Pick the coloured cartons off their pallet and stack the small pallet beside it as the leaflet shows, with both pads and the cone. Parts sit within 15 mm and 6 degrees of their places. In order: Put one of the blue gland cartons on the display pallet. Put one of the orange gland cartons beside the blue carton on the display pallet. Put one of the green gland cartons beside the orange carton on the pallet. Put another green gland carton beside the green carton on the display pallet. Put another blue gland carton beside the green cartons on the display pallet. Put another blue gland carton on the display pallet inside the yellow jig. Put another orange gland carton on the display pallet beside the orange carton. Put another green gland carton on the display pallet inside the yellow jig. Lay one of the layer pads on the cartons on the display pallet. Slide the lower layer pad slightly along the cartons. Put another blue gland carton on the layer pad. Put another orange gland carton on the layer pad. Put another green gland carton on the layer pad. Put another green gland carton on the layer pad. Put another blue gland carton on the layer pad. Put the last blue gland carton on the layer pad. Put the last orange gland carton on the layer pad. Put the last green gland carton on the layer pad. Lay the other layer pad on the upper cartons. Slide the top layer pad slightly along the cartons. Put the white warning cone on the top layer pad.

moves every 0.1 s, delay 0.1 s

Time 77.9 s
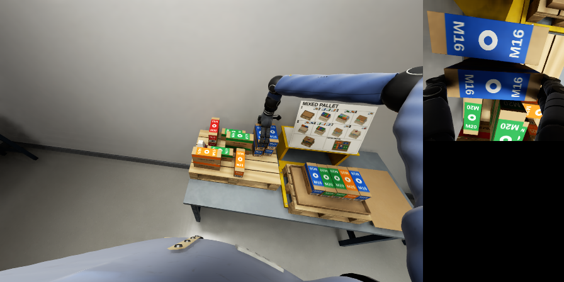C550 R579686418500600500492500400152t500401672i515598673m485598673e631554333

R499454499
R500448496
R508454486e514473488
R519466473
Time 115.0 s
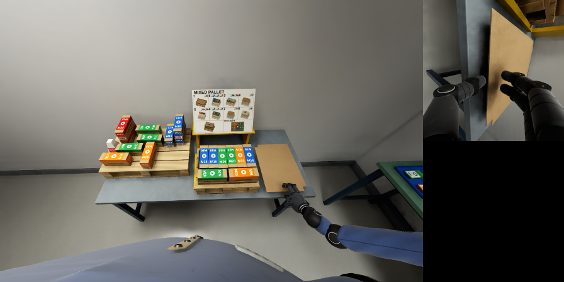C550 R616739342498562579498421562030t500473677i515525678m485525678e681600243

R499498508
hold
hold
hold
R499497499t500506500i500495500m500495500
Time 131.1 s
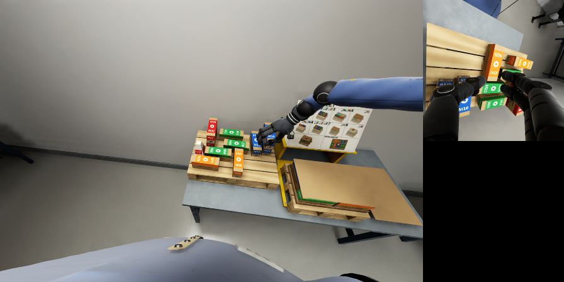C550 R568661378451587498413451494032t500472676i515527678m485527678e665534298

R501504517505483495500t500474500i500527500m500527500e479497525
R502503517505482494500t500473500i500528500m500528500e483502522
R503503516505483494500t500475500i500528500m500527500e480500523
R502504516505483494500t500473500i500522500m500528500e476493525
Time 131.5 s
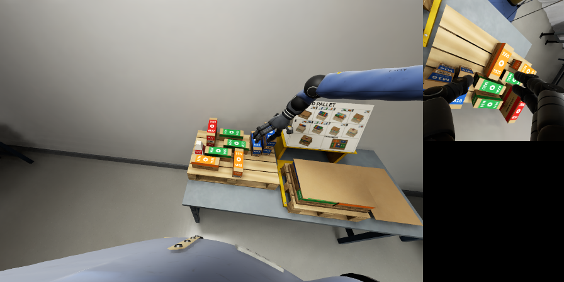C550 R570663386459591492415459467100t500438677i515561679m485561679e656532310

R501504517505482494500t500475500i500526499m500521500e475492525
R501503517505482494500t500476496i500528493m500524494e479502522
R502503517505483494500t500476489i500527489m500524489e480504520
R502505516505483495500t500484491
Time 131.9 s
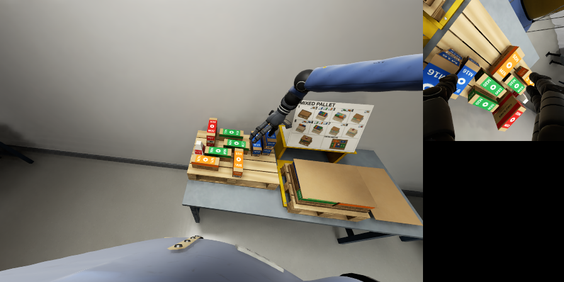C550 R571665393468594489424468443152t500407675i515593676m485590677e647531319

R502504517505482494500t500489493i500509494e479501519
R501503517505482494500t500496498e481506518
R501504516505483494500t500498499m500502499
R502505515505483494500e480501516
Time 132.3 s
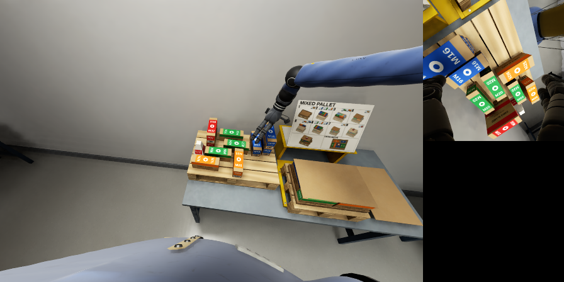C550 R573668401478597489440478423152t500393667i515606668m485605668e638531326

R501504515506483494500e483506514
R501505514506483494500e486508512
R501506513505483495500e483503513
R501507512505483494500e484504512
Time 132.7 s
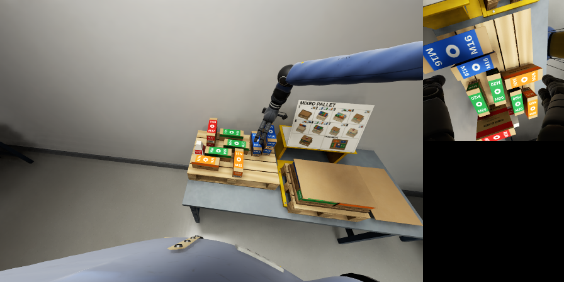C550 R575671408488599492460488409152t500392667i515606668m485606668e632532331

R500507511505482494500e488511510
R501508510505482494500e489510509
R501511510505483495500e488507509
R501521513504488496500e491523509
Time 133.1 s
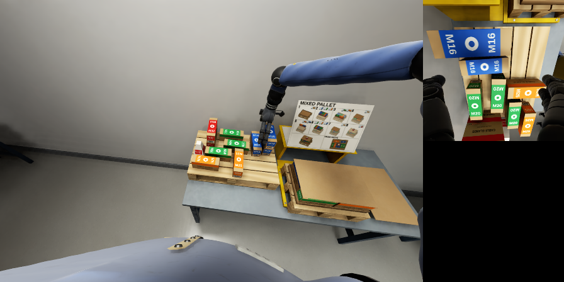C550 R576674413497600497485496401152t500392667i515606668m485606668e627534334

R502532514503493497500e491536510
R502536511
R500531506
R499517501
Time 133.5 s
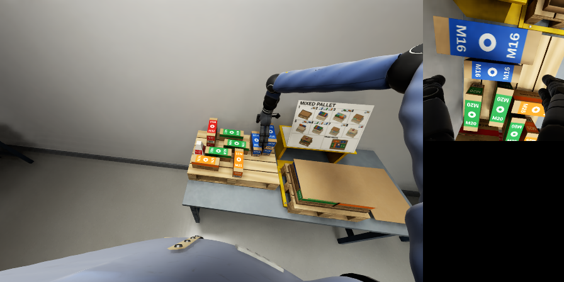C550 R577688418500600499495499400152t500392667i515606668m485606668e624546338

R499505498
R499497499501500500500
hold
R499500499
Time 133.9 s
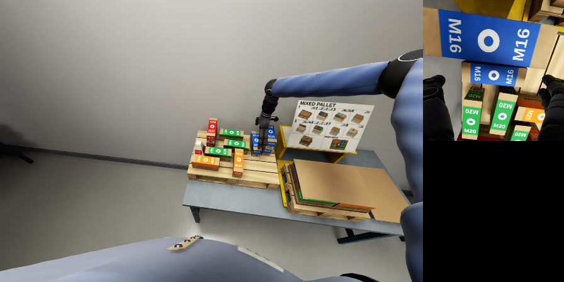C550 R577691418500600500494500400152t500392667i515606668m485606668e624547338

R498510498500502500500
R497521498500504500500
R497527498
R498527498
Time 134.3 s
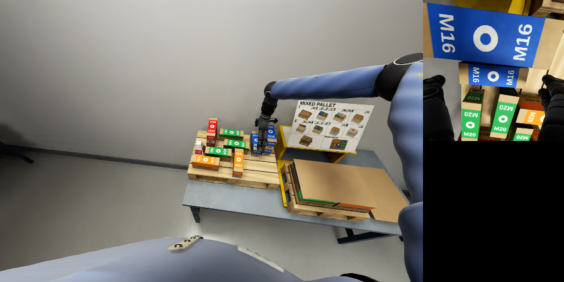C550 R577697418500600500491500400152t500392667i515606668m485606668e623553339

R498524499
R499520499
R498511499
hold
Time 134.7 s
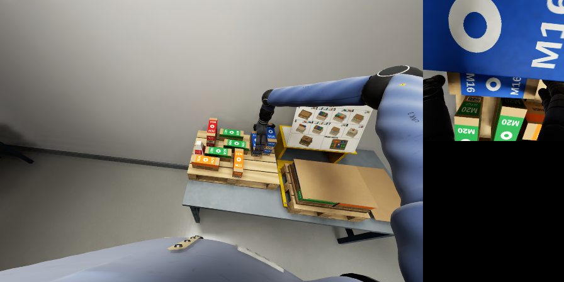C550 R577707418500600500491500400152t500392667i515606668m485606668e621559339

hold
R499498499
Rt500507504i500496503m500496503
Rt500507505i500495504
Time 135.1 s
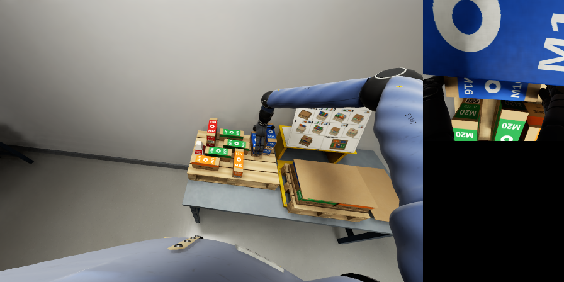C550 R576708418500600500491500400152t500393667i515606668m485606668e621559340

Rm500495503
Rt500499499i500494503m500495503
Ri500498501m500496503
Rt500506503i500497502m500500501
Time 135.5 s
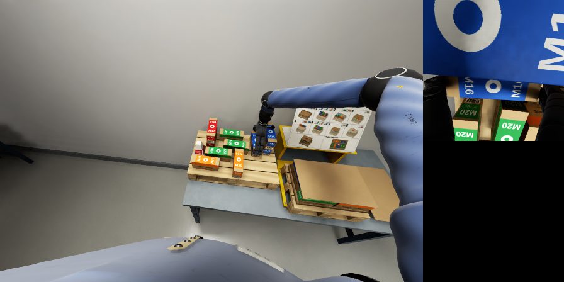C550 R576708418500600500491500400152t500396669i515601672m485601672e621559340

Rt500514507i500494503m500496501
Rt500519509i500486506m500489504
R499497499t500519508i500484506m500486505
R499483498i500484507
R499467499
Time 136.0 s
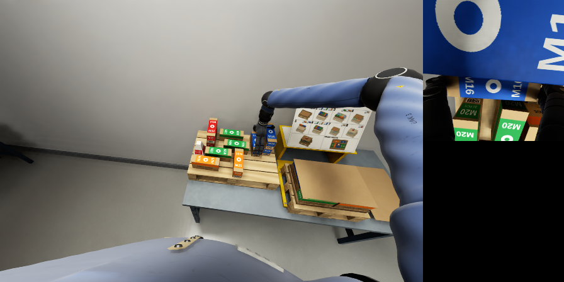C550 R576707418500600500491500400152t500401672i515599673m485598672e622558339

R499452500i500486506m500489505e506470498
R499445498t500515507e506466496
R499441499e507466494
R499441499e505466494
